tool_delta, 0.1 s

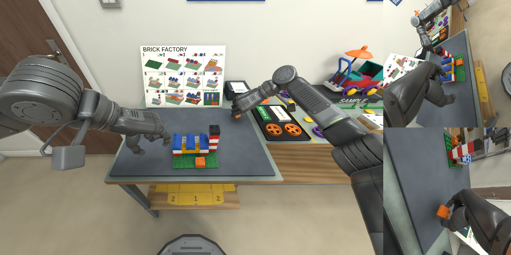R 214 388 470, -17 86 48, -87 9 -48, 15, tips 15 25 124, 15 67 125, 6 43 69, -10 40 62, -21 39 56. L -104 289 205, -3 100 8, -90 1 -43, 32, tips 14 -15 124, 15 -79 125, 7 -44 74, -10 -39 64, -21 -39 57. Base. Head 0 34. Camera 436, 0 72 70, 100 0 0

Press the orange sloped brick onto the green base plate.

R498532458492499486486t501514497i502488496m500500497r500500497l500501498 L483548463498508482501t500501500i500500500m500500500r500499501l500500501 B500500500
